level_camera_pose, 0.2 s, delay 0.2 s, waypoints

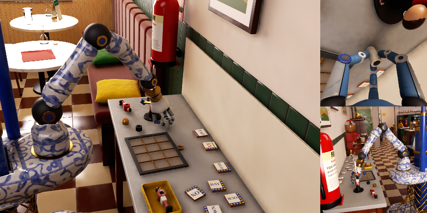R 64 804 1385, 36 91 21, 79 -41 46, 24, tips 0 -19 146, 18 10 146, -18 10 146. Base. Camera 841, 2 46 89, 100 -4 0
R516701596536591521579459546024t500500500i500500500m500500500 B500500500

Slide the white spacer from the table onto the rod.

R516698596536591521579459546009t500509496i488494493m513494493 B500499500
